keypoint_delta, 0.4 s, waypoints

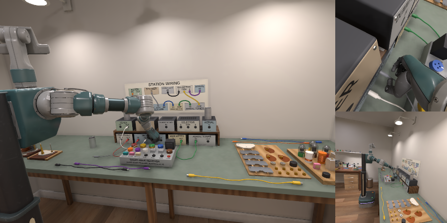R -152 482 1173, -31 86 40, 92 38 -11, 12, tips 17 28 106, 17 66 108, 6 44 74, -10 41 66, -22 39 59. Base. Camera 529, -1 21 98, 100 6 0

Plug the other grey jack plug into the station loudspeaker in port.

R483431422483506464492504488t500500499i500500500m500500500r500500500l500500500 B500500500
